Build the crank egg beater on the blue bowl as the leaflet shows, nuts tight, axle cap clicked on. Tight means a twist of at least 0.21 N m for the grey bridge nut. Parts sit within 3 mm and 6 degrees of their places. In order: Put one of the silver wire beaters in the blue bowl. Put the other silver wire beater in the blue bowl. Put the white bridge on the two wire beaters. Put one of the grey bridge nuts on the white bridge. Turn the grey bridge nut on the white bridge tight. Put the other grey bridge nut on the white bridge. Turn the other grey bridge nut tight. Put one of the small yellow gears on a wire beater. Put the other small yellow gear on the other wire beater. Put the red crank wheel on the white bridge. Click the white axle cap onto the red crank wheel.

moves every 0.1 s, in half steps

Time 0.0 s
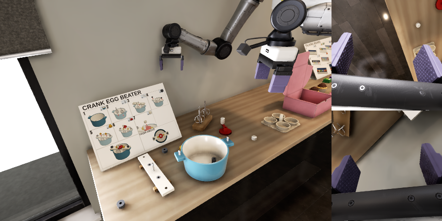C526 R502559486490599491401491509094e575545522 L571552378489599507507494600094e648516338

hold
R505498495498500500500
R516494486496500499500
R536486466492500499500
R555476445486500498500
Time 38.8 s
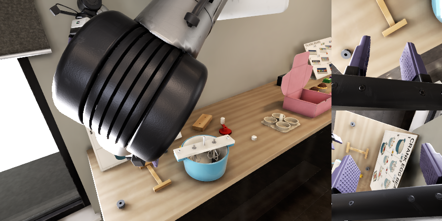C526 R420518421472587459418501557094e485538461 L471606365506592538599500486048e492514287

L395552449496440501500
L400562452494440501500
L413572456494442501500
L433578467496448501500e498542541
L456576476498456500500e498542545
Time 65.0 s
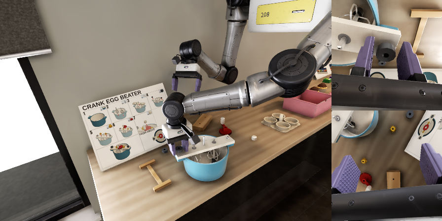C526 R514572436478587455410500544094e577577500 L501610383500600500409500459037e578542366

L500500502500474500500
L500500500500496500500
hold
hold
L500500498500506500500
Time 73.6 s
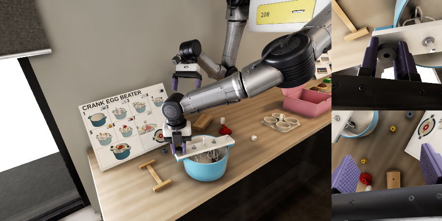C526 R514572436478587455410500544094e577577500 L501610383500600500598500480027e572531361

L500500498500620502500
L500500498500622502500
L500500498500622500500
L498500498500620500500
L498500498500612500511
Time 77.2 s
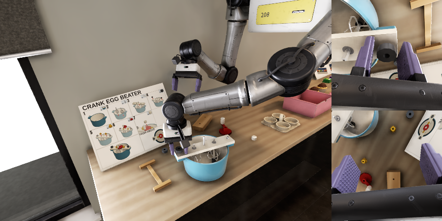C526 R515572436478587455410500544094e577577500 L501610383500600500401500489038e577540365

L500500500500386500462
L500502500500428500500
L500500502500474500500
hold
L500500498
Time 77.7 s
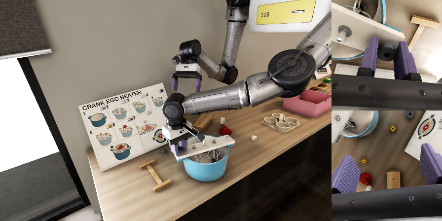C526 R514572436478587455410500544094e577577500 L501610383500600500414500449027e578542366

L500500498500500500500
L500500498500504500500
L500500498500532500500
L500500498500562500500
L500500498500588500500
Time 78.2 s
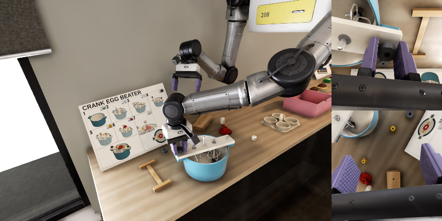C526 R515572436478587455410500544094e577577500 L501610383500600500403500476027e577541365

L500500498500602500500
L500500498500610500500
L500500498500612500500
L500500498500612500500e497494496
L498500498500612502500
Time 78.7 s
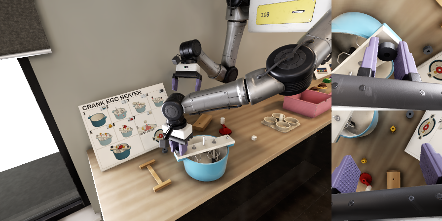C526 R515572436478587455410500544094e577577500 L501610383500600500427500569027e576538363

L498500498500612502500
L498500498500612502500
L498500498500610502500
L498500498500610502500
L498500498500610502500
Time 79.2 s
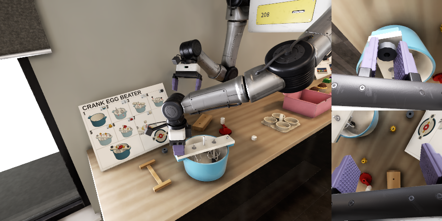C526 R515572436478587455410500544094e577577500 L501610383500600500520500598027e574535362

L498500500500612500500
L498500500500610500500
L498500500500610502500
L498500500500610502500
L498500500500610500500
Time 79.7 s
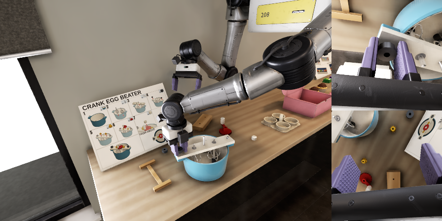C526 R514572436478587455410500544094e577577500 L501610383500600500594500535027e573532361

L498500500500612500500
L498500500500608502500
L500500500500594502500
L500500500500580500500
L500500500500572500500
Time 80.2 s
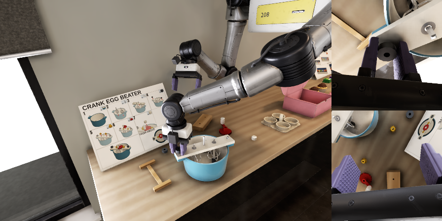C526 R514572436478587455410500544094e577577500 L501611383500600500587500451027e572530360

L500500500500572500500
L500500500500572500500
L500500500500572500500
L500500500500572500500
L500500500500572500500
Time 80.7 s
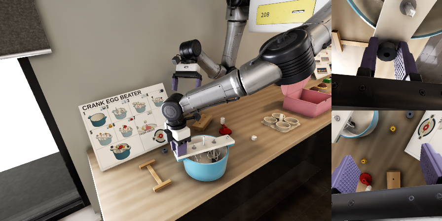C526 R514572436478587455410500544094e577577500 L501611383500600500539500408028e571529360

L500500500500572500500
L500500500500568502500
L500500500500544500500
hold
hold
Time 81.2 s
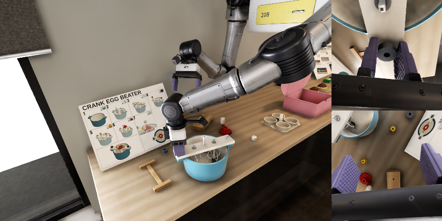C526 R514572436478587455410500544094e577577500 L501611383500600500502500400027e570528361

hold
L500500500500500500511
hold
hold
hold
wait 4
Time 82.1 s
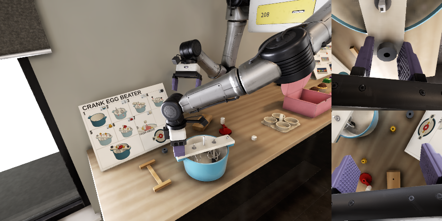C526 R514572436478587455410500544094e577577500 L501611383500600500502500400038e570528361

R495508497500496500460 L500486500
R491520493502490500460 L502472498500496500500
R480540489504482499460 L500466488499474496500
R471558484504474497460 L501468480503446490500
R463576479506464497500 L499470468506422485500
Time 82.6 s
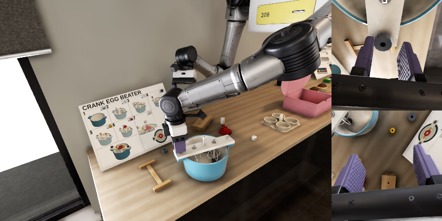C526 R511580433485588454405501532070e574576501 L501604381503600501522500402038e570525357

R456588476508458499500 L500474456508408485500
R452594473508456501500e437484501 L501478449510404484500
R452596473508456501500e434480493 L501480449512402486500
R452596475508456501500 L499482452515402490500e520506469
R454596474506456501500 L499482450517402491500e527510462
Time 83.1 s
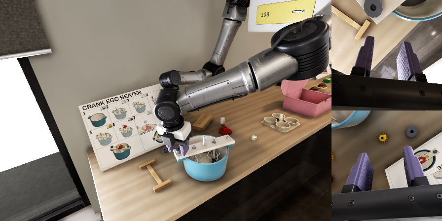C526 R498604427503591459400500493048e558572499 L501598369509598518589501454038e573524351

R454596474506454501500 L496484448519402495500
R452592475507456503500 L492484447518402499500
R456582478507462503500 L492484447518402501500
R465568481507468503500 L492484445519402505500
R476546487505478503500 L492484445518402510500
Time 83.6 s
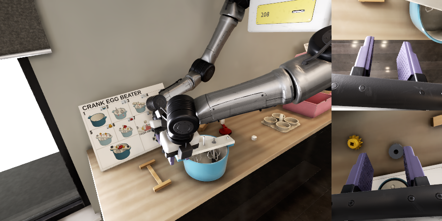C526 R487627421516593468410501457048e541563485 L499594355485593533591500542038e584526337

R485526492502486502500 L492484445514404510500
R494514499 L492486447512412512500
L493488453510424513500
L495492466505444509500
L497494480503464506500
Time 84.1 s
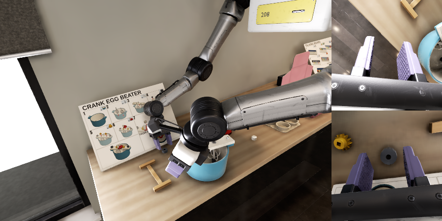C526 R485631420517594470412500452048e538561481 L497590342455587519539500592038e596528327

L499498490
L499498496500496502500
hold
hold
R500502500509500507500
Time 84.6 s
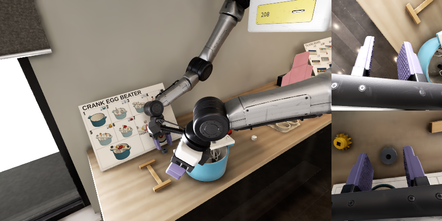C526 R485631420517594470412500452048e538561481 L497590340453586516533500595038e597528326

R498506502520500513500
R496512503535500519500
R495514505544500524500
R498518498533500519500
R501522496516500510500 L500500500
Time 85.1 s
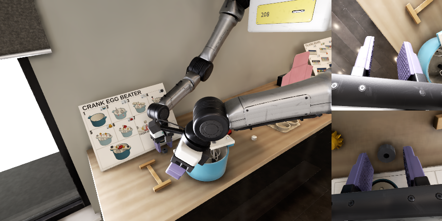C526 R484634420501600497412500452048e538560475 L497590340453587516533500594038e597528326

R502524498507500503500
R500522500502500502460
R500514500500500500460
R502504500500500500460
hold
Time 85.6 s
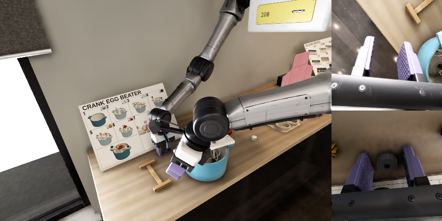C526 R484639420500600500412500452048e538558471 L497590340453587516533500594038e597528326

hold
R500500500500500500460
hold
hold
hold
hold
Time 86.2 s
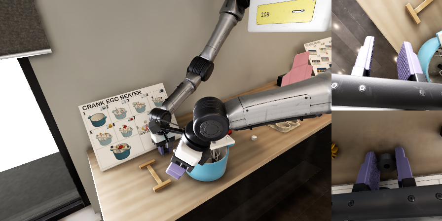C526 R484639420500600500412500452027e538558471 L497590340453587516533500594038e597528326

R500490500500494500500
R500476500500486500500
R500458500500468500500
R500440500500448498500
R504418499500428498500e479498552
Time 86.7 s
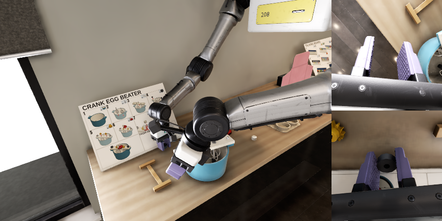C526 R484630420500600500425500433027e538560477 L497590340453587516533500594038e597528326

R508398497500410500500e468490557
R516388496500400500500e463482554
R521382493500392498500 L500500500
R531382489502390498500
R539384488502390500500
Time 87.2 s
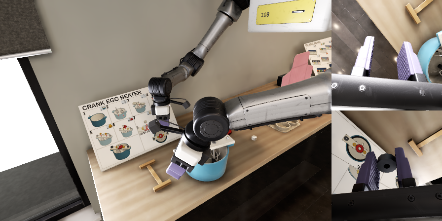C526 R489601418499600500507500400027e529555491 L497590340453587516533500594038e597528326

R552390484500390500500
R564398481500390498500
R575408475502390498500e459456498
R587420471502390500500e446438492
R598434467500390500500e445432484
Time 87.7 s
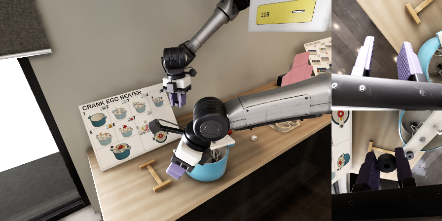C526 R507575413499600499588501453027e517543493 L497590340453587516533500594038e597528326

R605450469500390498500e455436468
R614468465502390498500e469448454
R616484463502390498500e487468441
R612512463500390498500e503492439
R606540466500390498500e513504439
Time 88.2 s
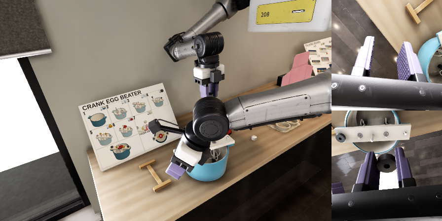C526 R536569404500600500587500549027e511533481 L497590340453587516533500594038e597528326

R589570473500392500500
R566592478500392500500
R542606486500394498500e523524478
R527604492498404498500e522524487
R514590498498420500500e515516490
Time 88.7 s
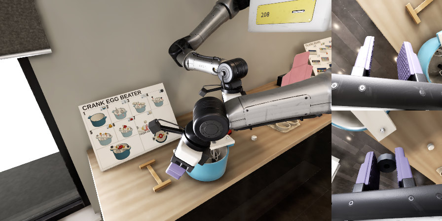C526 R552593399501600500509499600027e517538472 L497590340453587516533500594038e597528326

R504572497498436500500e508508489
R500548498500456500500e507506493
R500528500500472500500e505502495
R500514500
hold
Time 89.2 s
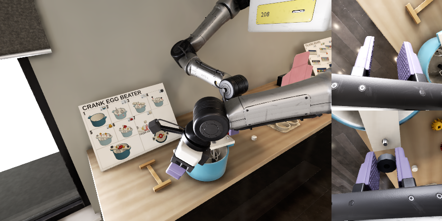C526 R553605398500600500472500596027e518539470 L497590340453587516533500594038e597528326

R500500500500500500500
hold
hold
R498502498
R494506499
R494508499
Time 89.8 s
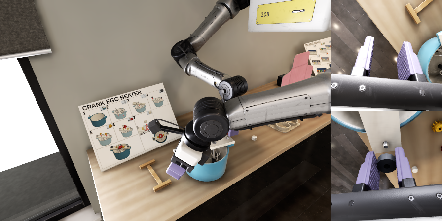C526 R552605398501600500472500596027e518539470 L497590340453587516533500594038e597528326

R492508499
R493506497
R493506497
R494508499
R494508499
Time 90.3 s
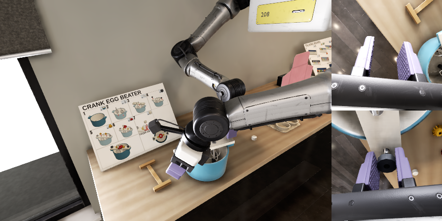C526 R550607398501600500472500596027e519539470 L497590340453587516533500594038e597528326

R494508499
R498506498
R500506500
R500506500
R498506500
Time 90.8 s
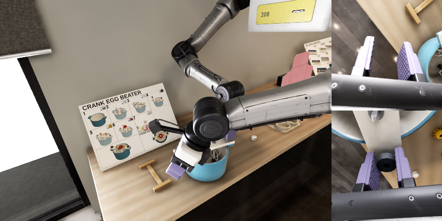C526 R550609397501600500472500596026e519540470 L497590340453587516533500594038e597528326

R500504500
hold
hold
R498504500500534500500
R498504500500572500500
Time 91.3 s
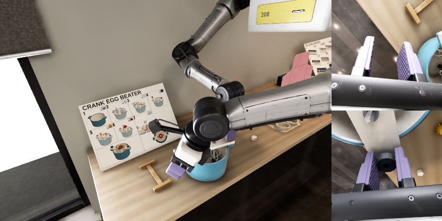C526 R550609398501600500488500599026e520541470 L497590340453587516533500594038e597528326

R498504500500598502500
R500504500500614502500
R500504500500622500500
R500504500500622500500
R500504500500622500500
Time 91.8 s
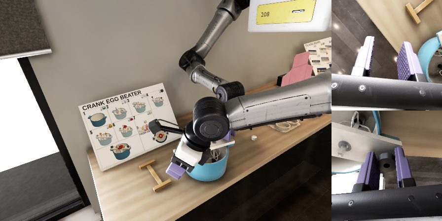C526 R550609397500600500579500561026e528551475 L497590340453587516533500594038e597528326

R500504500500624500500
R500504500502624500500e544540512
R500504500502622500500
R500502500500622500500
R500502500500622500500
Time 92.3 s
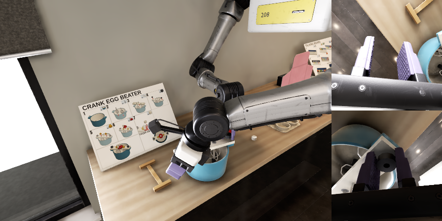C526 R550610397500600500590500456026e540562479 L497590340453587516533500594038e597528326

R500502500500622500500
R502502500500624500500
R502502500500624500500e566530498
R502502500500622500500
R502502500500622500500
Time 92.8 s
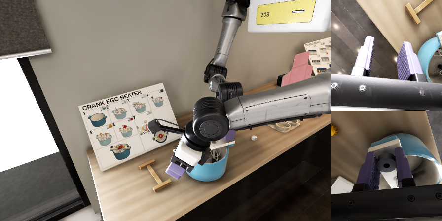C526 R550610398500600500499500400026e557570479 L497590340453587516533500594038e597528326

R502502500500622500500
R502502500500622500500e576516481
R502502498500622500500
R502502498500622500500
R502502498500624500500e578502468
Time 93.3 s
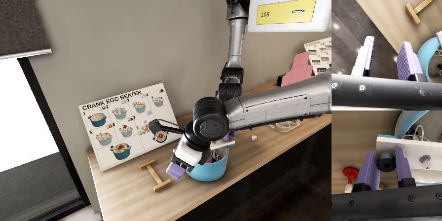C526 R550610398500600500410500456026e578574473 L497590341453587516533500594038e597528326

R502502498500622500500e557500475
R500502498500614500512e527500488
R500502498500578500500e505500495
R500502498500536500500
hold
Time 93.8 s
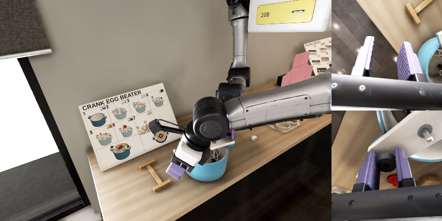C526 R550610398500600500403500523026e586574470 L497590341453587516533500594038e597528326

hold
hold
hold
hold
hold
R500498500500466500500
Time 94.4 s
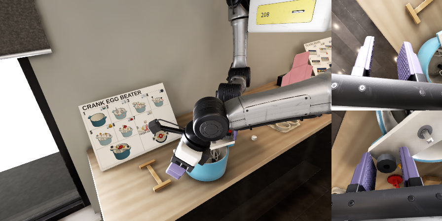C526 R550610398500600500403500523038e586574470 L497590340453587516533500594038e597528326

R500498500500430500500
R500500500500402500500e431498526
R502502500500386498500
R500500500500380498500
R500500500500378498500e420486520
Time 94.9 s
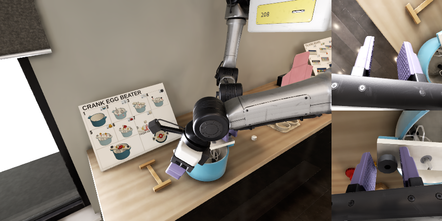C526 R550610397500600500420500440038e570573476 L497590340453587516533500594038e597528326

R500500500500378498500
R500500502500378498500
R502500500500380498500e426472509
R500500500500380500500
R498500500500378500500
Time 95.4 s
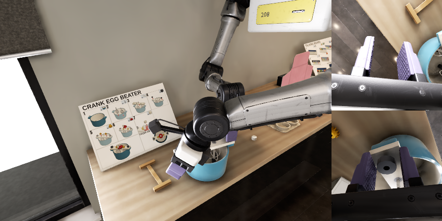C526 R550610397500600501519501402038e550567479 L497590340453587516533500594038e597528326

R500500500500378498500
R500500500500380498500
R500500498500378498500e440460491
R500500498500378498500
R500498500500380498500
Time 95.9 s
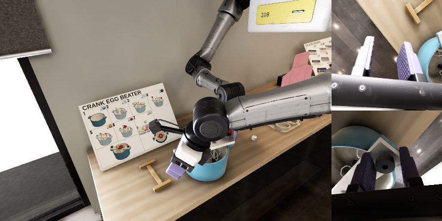C526 R550610397500600500597500475038e534557477 L497590341453587516533500594038e597528326

R500498502500380500500
R500500500500378500500
R500500498500378498500
R500500498500378498500e462454477
R500500500500378500500
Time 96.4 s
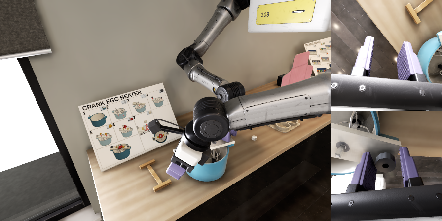C526 R550610397500600500565499576038e524546472 L497590340453587516533500594038e597528326

R500498500500380500500
R500498500500380498500
R500500500500386498462
R498500500500428500500
R500500500500472500500
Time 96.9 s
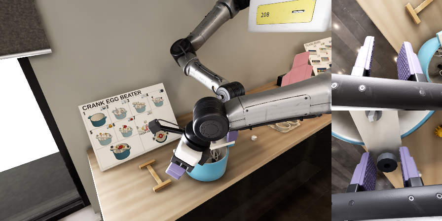C526 R550610397500600501474499596038e518537467 L497590340453587516533500594038e597528326

hold
hold
hold
hold
hold
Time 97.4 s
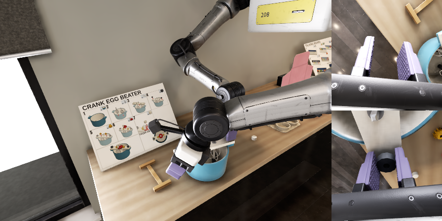C526 R550610398500600501472499596026e517537467 L497590341453587516533500594038e597528326

R500500498498506500500
R500500498498536500500
R500500498500570500500
R500500498500596500500
R500500500500612500500e521534521
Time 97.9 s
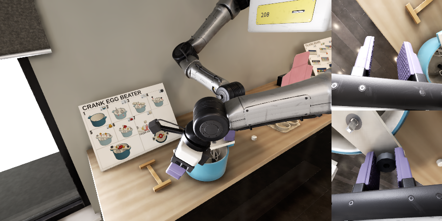C526 R550610397501600500526500597026e520541470 L497590340453587516533500594038e597528326

R500500500500620500500
R500500500500622502500
R500500502500622502500
R500500502500620500500
R502500502500620500500
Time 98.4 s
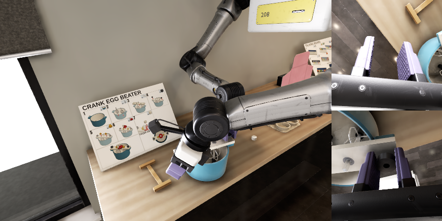C526 R550610397500600500598500520026e528552475 L497590340453587516533500594038e597528326

R502500502502622500500e540538514
R504498501502622500500
R504498501500620500500
R504498501500620500500
R506498501500620500500
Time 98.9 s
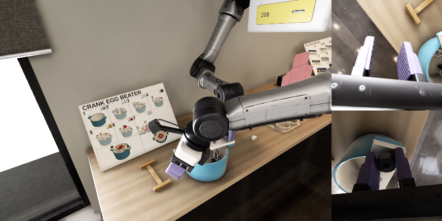C526 R549610397500600500561500421026e541562479 L497590340453587516533500594038e597528326

R506498499500622500500e561534503
R508498499500622498500
R506498499500620500500
R506498497500620500500e570528492
R506498497500620498500
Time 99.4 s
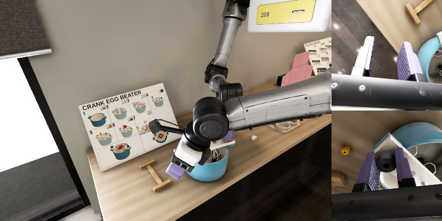C526 R550610398500600500456500410026e558571479 L497590341453587516533500594038e597528326

R506498497500620500500
R505498495500622500500e580516480
R503498495500620500500
R501498496500620500500
R501498496500614500512
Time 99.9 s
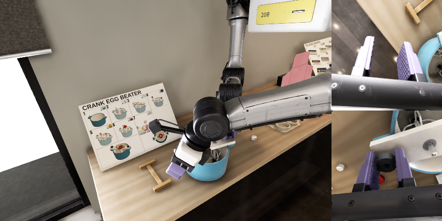C526 R550610398500600500400500499026e579575473 L497590341453587516533500594038e597528326

R499498496500576500500
R499498496500534500500e515498492
R500500498500510500500
R500500500
hold
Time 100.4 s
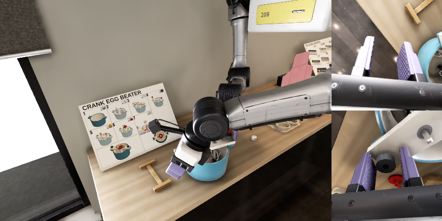C526 R550610398501600500403500524038e586574470 L497590340453587516533500594038e597528326

hold
hold
hold
R500500500500464500500e500500500
R500500500500428500500
R500500498498400500500
